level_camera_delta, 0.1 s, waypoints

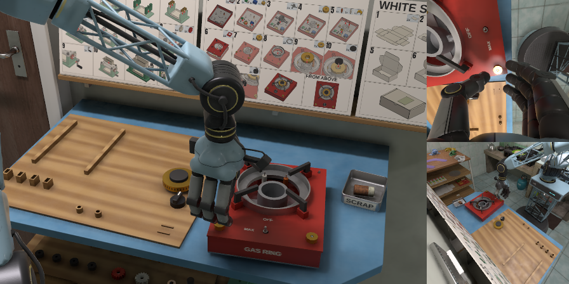R 14 733 879, 0 100 -1, -42 -1 -91, 33, tips 0 -29 176, 30 24 178, 0 27 178, -30 24 178. Camera 857, 0 55 84, 100 0 0

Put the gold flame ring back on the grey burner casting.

R500482500500500500499t500499500i500502501m500500500r500503500
